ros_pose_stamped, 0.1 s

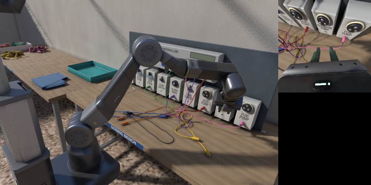R 629 -383 145, 54 22 -82, 36 -93 -2, 30. Base. Camera -241 -637 615, 65 63 -43, 70 -71 1
pose: {position: {x: 0.6288, y: -0.3831, z: 0.1451}, orientation: {x: -0.937, y: -0.174, z: -0.297, w: 0.063}}
gripper: {position: 0.0304}
base: {forward: 0.0000, left: 0.0000, turn_left: 0.000}

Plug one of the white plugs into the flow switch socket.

pose: {position: {x: 0.5956, y: -0.3274, z: 0.1625}, orientation: {x: -0.909, y: -0.287, z: -0.285, w: 0.104}}
base: {forward: 0.0003, left: 0.0000, turn_left: 0.000}
